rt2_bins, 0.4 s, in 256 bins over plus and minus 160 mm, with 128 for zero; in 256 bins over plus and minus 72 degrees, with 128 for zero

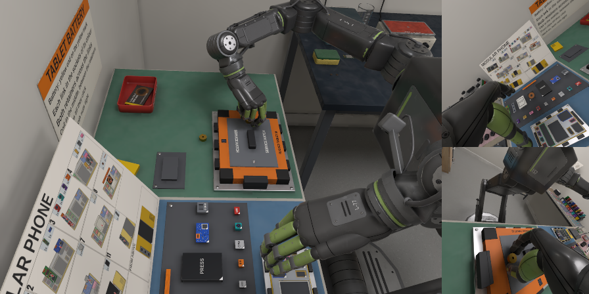R 424 -211 42, 0 1 -100, -75 66 1, 25, tips 15 27 124, 24 67 126, 7 67 125, -10 40 66, -21 39 60. L 409 296 248, 0 0 -100, -100 0 0, 96, tips 15 12 123, 21 -106 124, 4 -106 125, -13 -107 122, -28 -104 102. Base. Camera 575 534 710, -7 -68 -73, -100 3 7

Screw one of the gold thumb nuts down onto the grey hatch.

0 128 129 128 128 127 211 188 128 128 128 128 128 128 128 128 128 128 128 128 128 128 128 128 128 128 128 128 128 0 128 128 128 128 128 128 128 128 128 128 128 128 128 128 128 128 128 128
